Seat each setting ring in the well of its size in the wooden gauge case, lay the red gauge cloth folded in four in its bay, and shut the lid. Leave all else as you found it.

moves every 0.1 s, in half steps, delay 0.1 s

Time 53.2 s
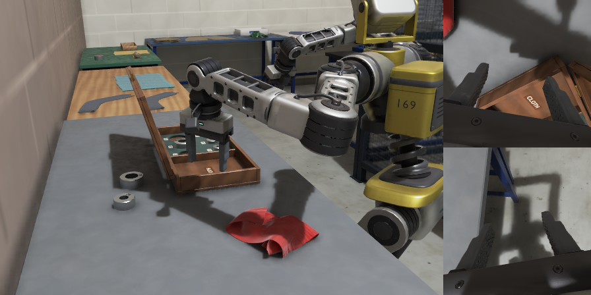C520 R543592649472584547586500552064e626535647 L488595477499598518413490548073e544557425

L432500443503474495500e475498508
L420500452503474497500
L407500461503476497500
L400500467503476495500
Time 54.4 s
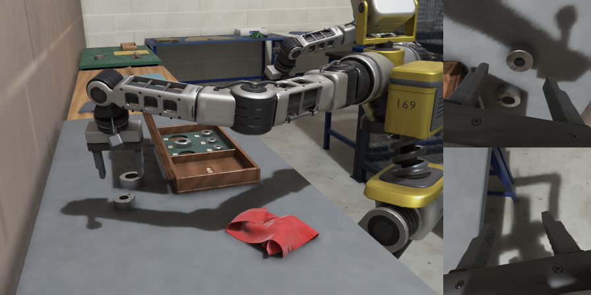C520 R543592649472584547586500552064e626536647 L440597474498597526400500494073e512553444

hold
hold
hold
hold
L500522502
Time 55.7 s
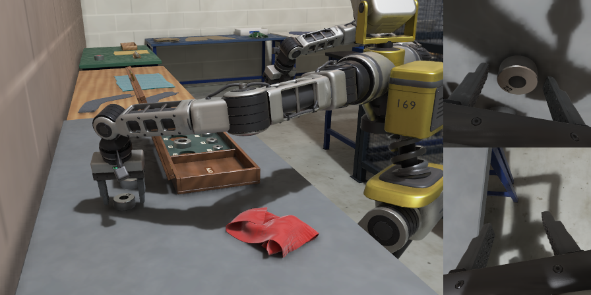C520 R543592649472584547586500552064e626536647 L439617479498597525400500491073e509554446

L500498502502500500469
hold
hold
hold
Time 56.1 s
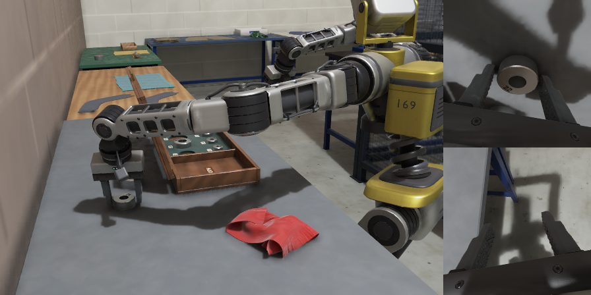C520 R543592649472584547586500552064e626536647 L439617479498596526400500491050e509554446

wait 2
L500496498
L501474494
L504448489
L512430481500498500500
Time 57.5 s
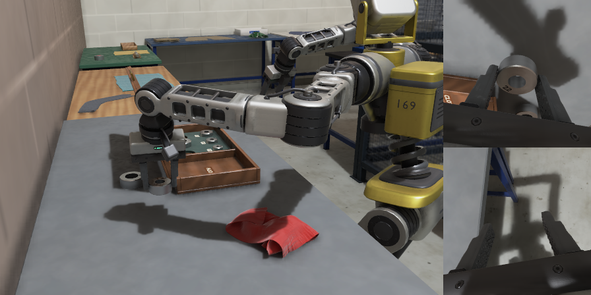C520 R543592649472584547586500552064e626536647 L466601466494597525402500480050e534554428

L580498540502488500500
L564498549502488498500
L546498561502490498500
L525498574500490500500
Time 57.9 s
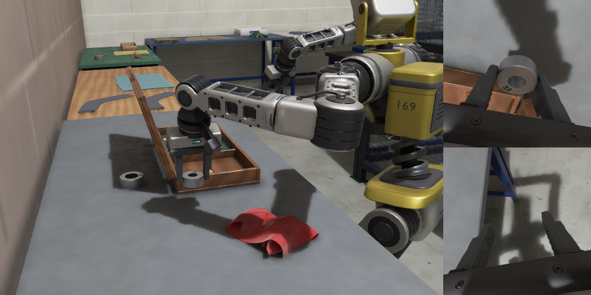C520 R543592649472584547586500552064e626536647 L482601475492597525404500471050e547554424

L508498584500490500500
L496498593502490500500e433500521
L487498599502490500500e419504530
L481498600500490500500
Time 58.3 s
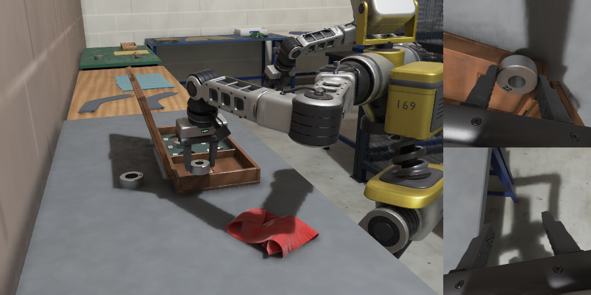C520 R543592649472584547586500552064e626536647 L483601495491597524407500464050e538553426

L481498600500488500500
L481498600500488502500
L481498600500488502500
L481498600502488500500
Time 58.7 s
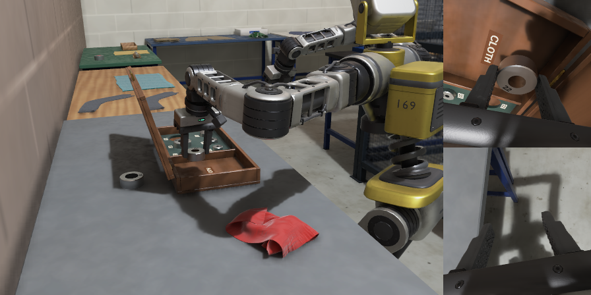C520 R543592649472584547586500552064e626536647 L479601517488597523410500456050e519553438

L481498600502490500500
L483498600500490500500
L484496596500490500500
L486496575500492502500e459496566
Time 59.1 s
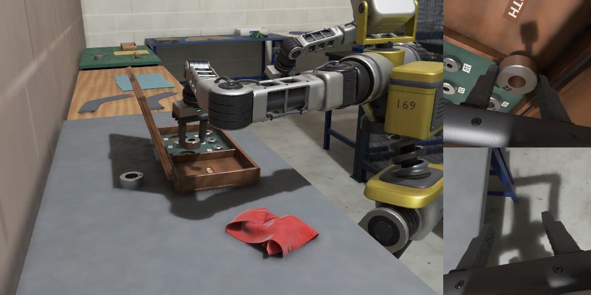C520 R543592649472584547586500552064e626536647 L475601540487597522414500449050e502554455

L491498551502494502500e475496546
L495498526e489498523
Le497500507
L500496498500500500500
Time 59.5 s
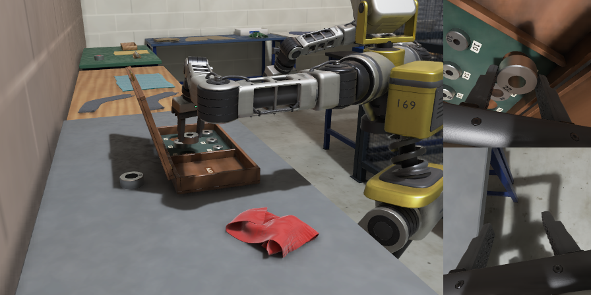C520 R543592649472584547586500552064e626536647 L474601549486597522416500445050e496554467

hold
L498500500
L494512510
L489524517
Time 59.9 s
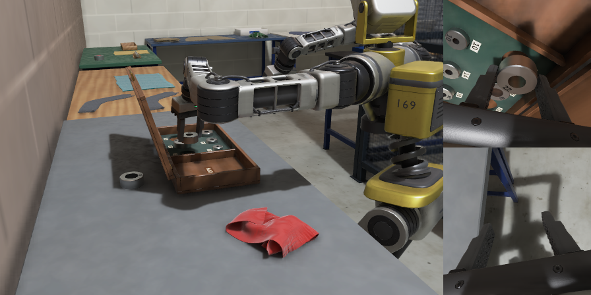C520 R543592649472584547586500552064e626536647 L473601549486597522416500445050e496554467

L488534521
L488536521
L493532514
L497524505
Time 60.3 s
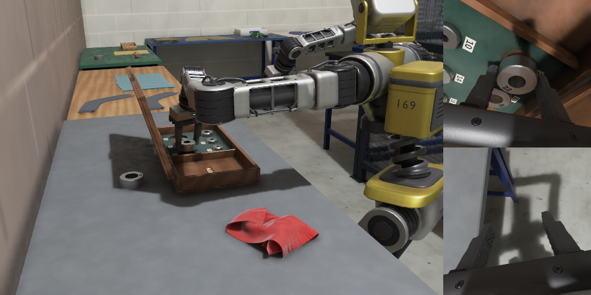C520 R543592649472584547586500552064e626536647 L471609554486597522416500446050e494556471

L500520500
L502518498
L502510500
L502504498
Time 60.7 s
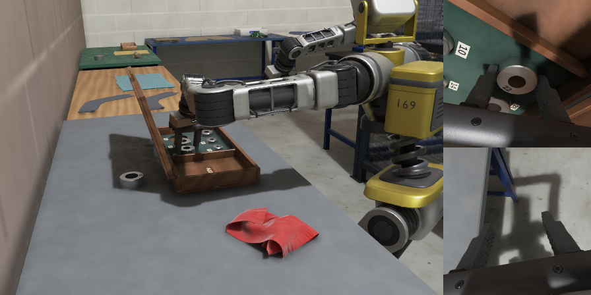C520 R543592649472584547586500552064e626536647 L471614554486596522416500445050e494557472

hold
hold
L502500498500500500510
L502500498500500500508
hold
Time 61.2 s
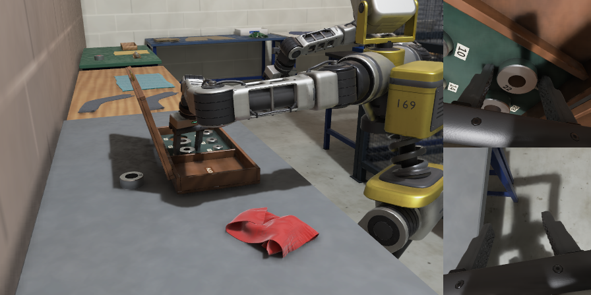C520 R543592649472584547586500552064e626536647 L471614554486596522416500445060e494557471

hold
L500486500
L500460500
L503440493500502500527
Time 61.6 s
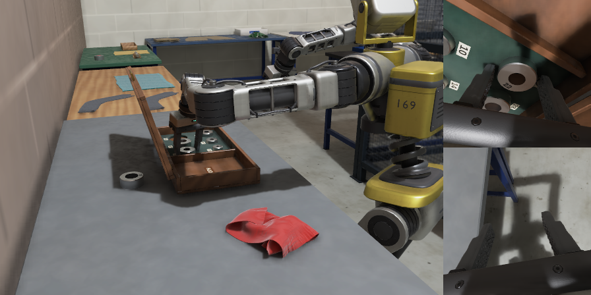C520 R543592649472584547586500552064e626536647 L471611554486596522416500445058e494557471

L507434478502504500500
L516450451504508499500
L524474425506512499500
L529492410510514500500
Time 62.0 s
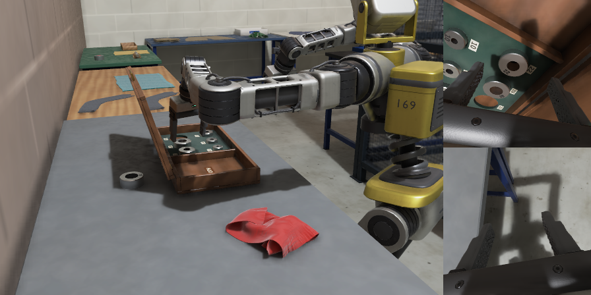C520 R543592649472584546585500552064e626536647 L473600546487596525414502449085e497554465

L530498403510516500500
L532500403510516498500
L532500403510516498500e589496413
L532498403510516498500e593504422
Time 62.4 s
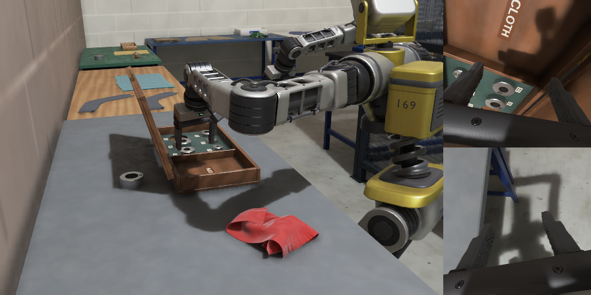C520 R543592649472584546585500552064e626536647 L480599525491594534408506460085e512553443

L532498403510516498500
L530498403510516500500
L526500406508516500500
L515498411508516500500e574512475
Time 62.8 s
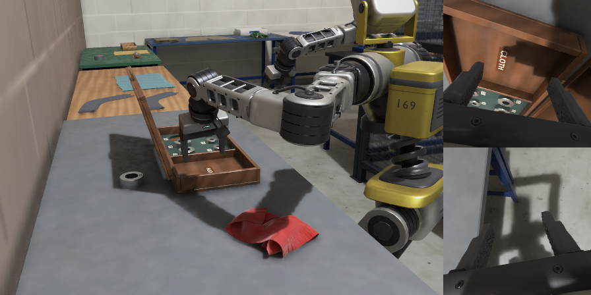C520 R543592649472584546586500552064e626536647 L486598503496591542404509472085e535553428

L502500416510516500500e558514483
L485500423510516500500e529516494
L470500431510516500500
L454502441510516500500
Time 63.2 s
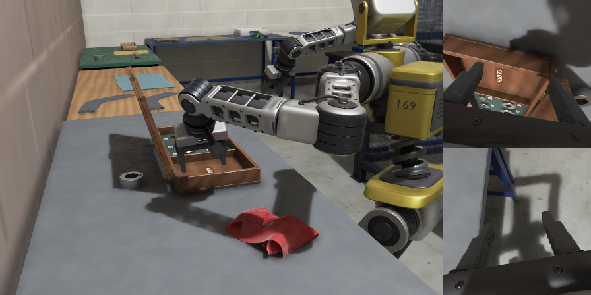C520 R543592649471584547586500552064e626536647 L485598485501587550402510484085e548556424

L437502448511516502500
L422502454511514504500
L413502458511514504500
L409502467511514504500
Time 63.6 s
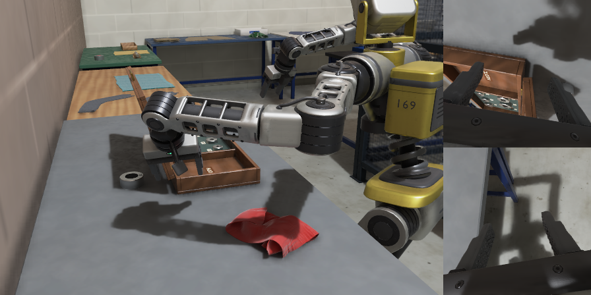C520 R543592649472584547585500552064e626536647 L470598474506582557401510497085e539557426

L411502479511514504500
L421504497511512504500
L431504519511512504500
L440502544511514504500
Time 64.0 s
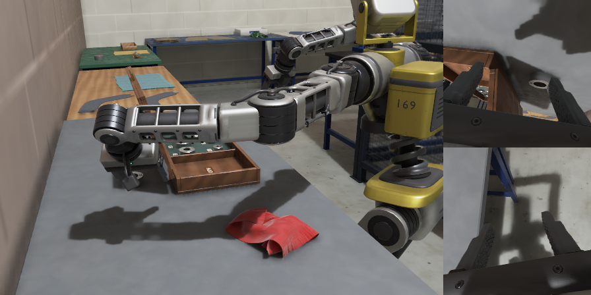C520 R543592649472584547585500552064e626536647 L452599471511576564401508508085e520555436

L451502566511512506500
L461504582511512506500
L465502594511512506500
L472502586511510504500
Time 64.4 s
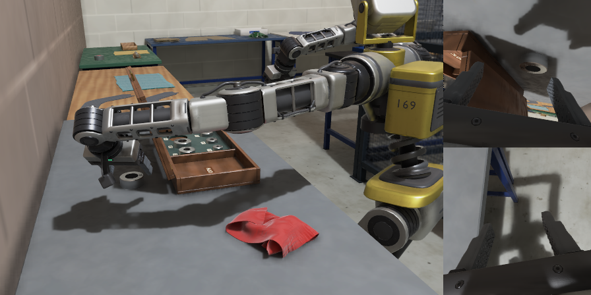C520 R543592649472584547586500552064e626536647 L442599487516571569402503519085e507554449

L482502566509508502500
L488500539505504503500
L495498515502500502500
hold
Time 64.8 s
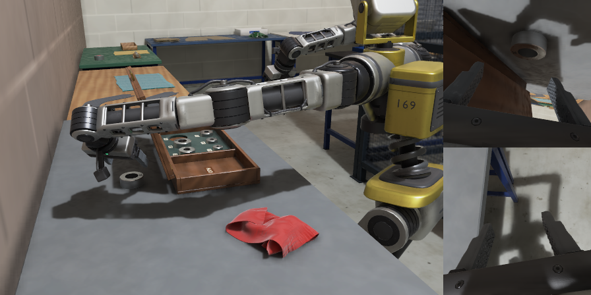C520 R543592649472584547586500552064e626536647 L439600499518567572403500524085e501555458

L500500498
hold
hold
L497520513
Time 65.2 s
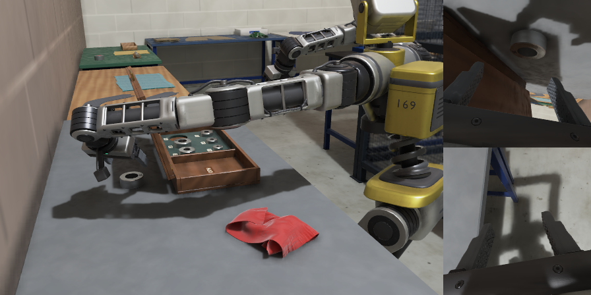C520 R543592649472584547586500552064e626536647 L438599499518567572403500524085e500555458

L493540526
L492552537
L492556539
L498550537e487512523
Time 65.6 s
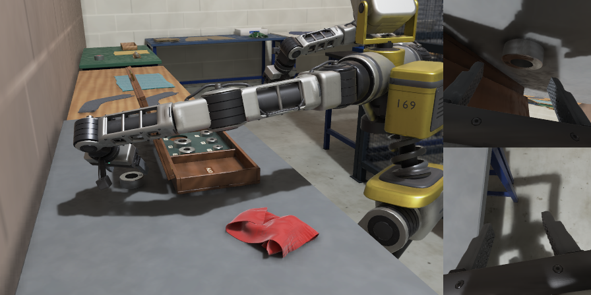C520 R543592649472584547586500552064e626536647 L437608505518567572403500524085e499557462

L503540530
L504522518
hold
hold
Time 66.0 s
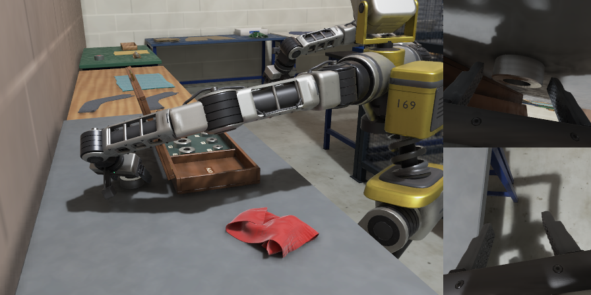C520 R543592649472584547586500552064e626536647 L438616511518567572403500524085e497559465

L500498498500500500469
hold
hold
hold
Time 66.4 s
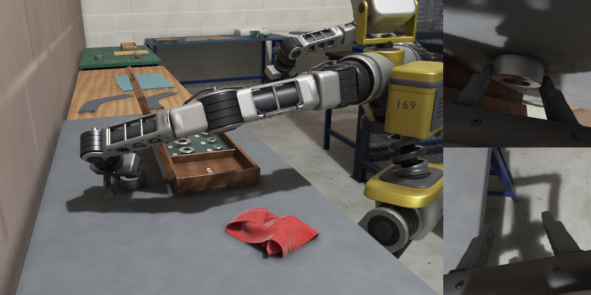C520 R543592649472584547586500552064e626536647 L438616511518567572403500524062e497559465

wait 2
L500496498500500500490
L501476485
L503452469
L509434449
L512428434502498500500
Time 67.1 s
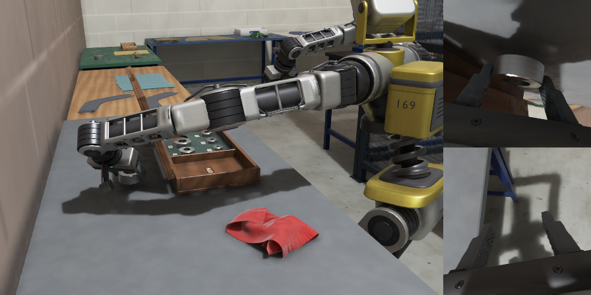C520 R543592649472584547586500552064e626536647 L438609506518567572403500524062e498557462

L516446416502494500500
L520472405500490500500
L525490400500488500500
L530494405502488500500
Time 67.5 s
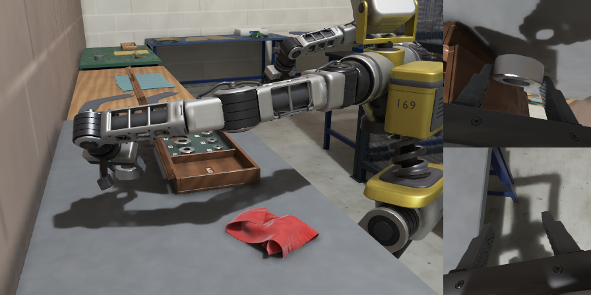C520 R543592649472584547586500552064e626536647 L442600487513567573402500518062e505554452

L540496423502488500500
L551496442500488500500e570506437
L564496465500486500500e588514433
L577496487500486500500e598512433
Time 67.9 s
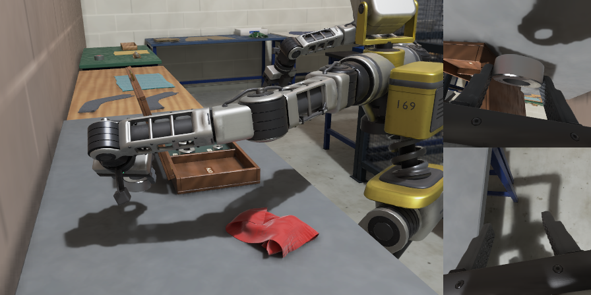C520 R543592649472584546585500552064e626536647 L451599471506567574400500508062e517555439

L588496509500488500500e608506443
L598494525500488500500
L598494536502488500500
L593498539502488500500
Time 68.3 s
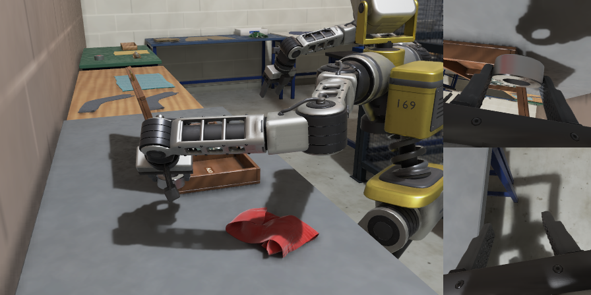C520 R543592649472584547586500552064e626535647 L471599473498567574400499498062e541557426

L576498549502488500500
L560496558502488500500
L544498568500488498500e533494499
L527498576500488498500
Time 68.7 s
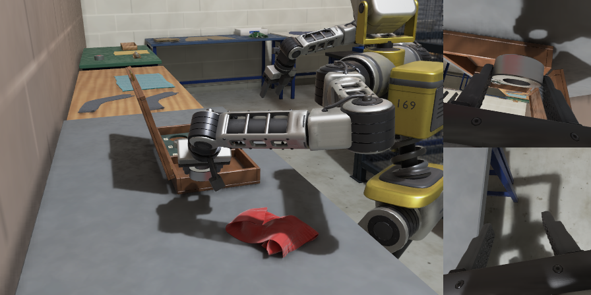C520 R543592649472584547586500552064e626536647 L487599485490567574401500488062e559555422

L507498587502488500500
L490500594502488500500
L479500601500488500500
L474498604500488500500
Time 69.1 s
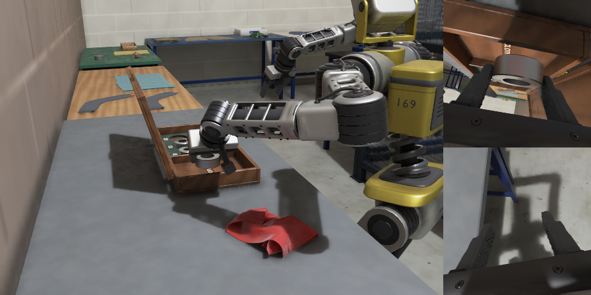C520 R543592649472584547586500552064e626535647 L487599504484567572402500478062e556552422

L472498605500486500500e400480530
L470498605500486502500e400488537
L470498607502488502500e397502545
L471498609502488500500
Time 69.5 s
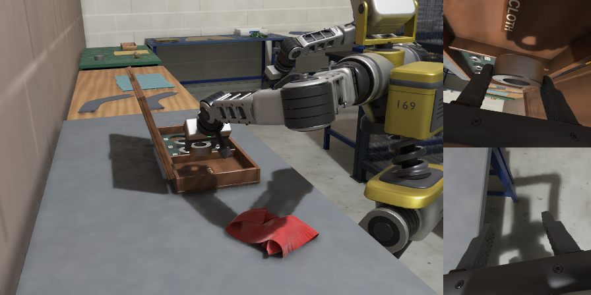C520 R543592649472584547585500552064e626536647 L482599528476567570405500468062e535547428

L471498609502486500500
L468496607500486502500
L468496605500486502500
L468496605500486502500e418532594
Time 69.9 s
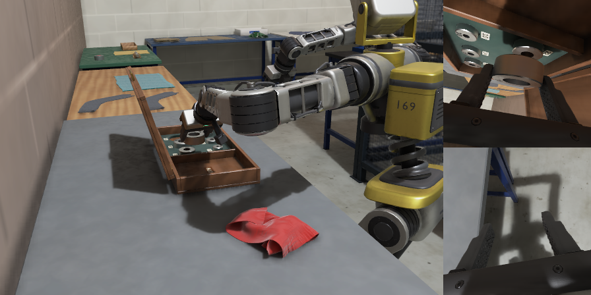C520 R543592649472584547586500552064e626536647 L476599551470567568409500460062e513553442

L468498607500486502500
L470498603500486502500
L475500581500488500500
L482496555500492502500
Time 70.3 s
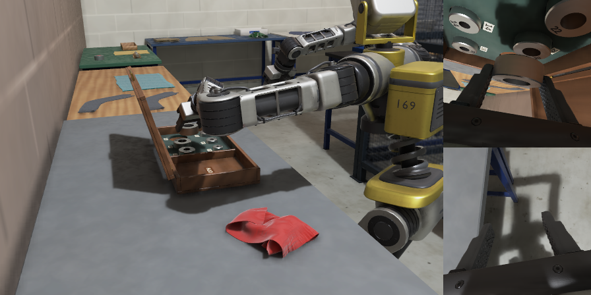C520 R543592649472584547586500552064e626536647 L470600574464567564413500451062e498560464

L490496527
hold
hold
hold
hold
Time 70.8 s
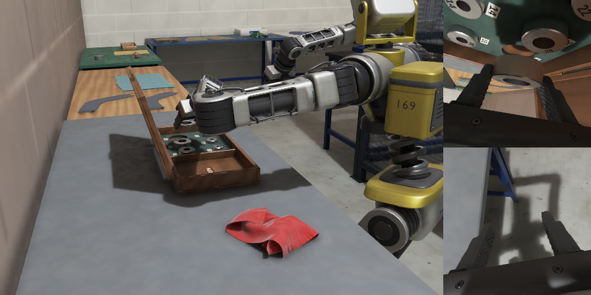C520 R543592649472584547585500552064e626536647 L469600579462567564414500449062e495562472

L489502515
L478506531
L472510547
L469512552
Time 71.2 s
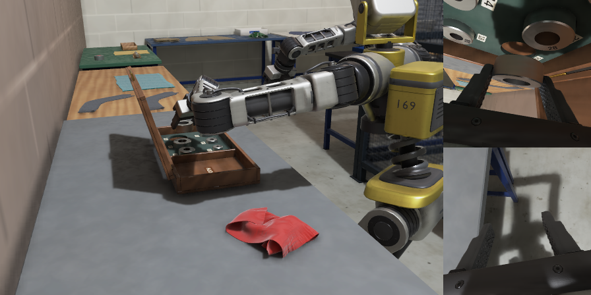C520 R543592649472584547586500552064e626536647 L465601584462567563414500448062e493563476

L474522547
L481532533
L489534517
L497528505
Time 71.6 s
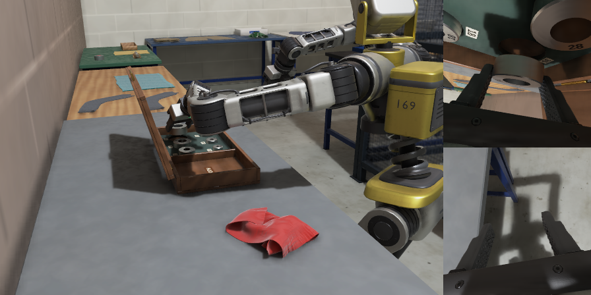C520 R543592649472584547586500552064e626536647 L460607593462567563414500449062e492566486

L502524500e500504502
L502522498e500500500
L500510498
hold
